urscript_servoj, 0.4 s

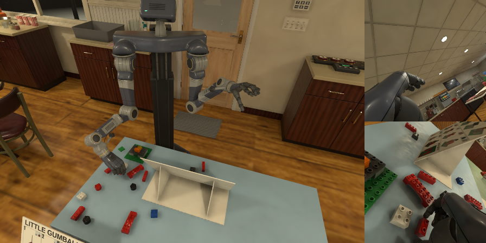R joints 10 21 21 71 30 -89 -89, 476 -265 16, 0 0 -100, 52 86 0, 26, tips 15 18 124, 15 75 125, 7 43 75, -10 40 66, -22 39 60. L joints 24 6 17 130 44 -39 -31, 467 389 448, 89 24 -37, -36 -9 -93, 96, tips 15 12 123, 21 -106 124, 4 -106 125, -13 -107 122, -28 -104 102. Torso joints 590. Base. Camera 1244 -9 955, -78 10 -61, 10 99 3
servoj([0.1769, 0.3636, 0.3639, 1.2318, 0.5174, -1.5553, -1.5515]) # right
rq_move(186) # right
set_thumb([0.015, 0.018, 0.124]) # right
set_index([0.015, 0.075, 0.125]) # right
set_middle([0.007, 0.043, 0.075]) # right
set_ring([-0.010, 0.040, 0.066]) # right
set_little([-0.022, 0.039, 0.060]) # right
servoj([0.4201, 0.1108, 0.3023, 2.2759, 0.7600, -0.6843, -0.5452]) # left
rq_move(0) # left
set_thumb([0.015, 0.012, 0.123]) # left
set_index([0.021, -0.106, 0.124]) # left
set_middle([0.004, -0.106, 0.125]) # left
set_ring([-0.013, -0.107, 0.122]) # left
set_little([-0.028, -0.104, 0.102]) # left
set_torso([0.590])
set_base([0.000, 0.000, 0.0000])

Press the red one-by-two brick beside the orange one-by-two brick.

servoj([0.1764, 0.3632, 0.3637, 1.2339, 0.5174, -1.5556, -1.5505]) # right
rq_move(216) # right
set_thumb([0.015, 0.025, 0.124]) # right
set_index([0.015, 0.067, 0.125]) # right
set_little([-0.021, 0.038, 0.060]) # right
set_base([0.000, 0.000, 0.0002])
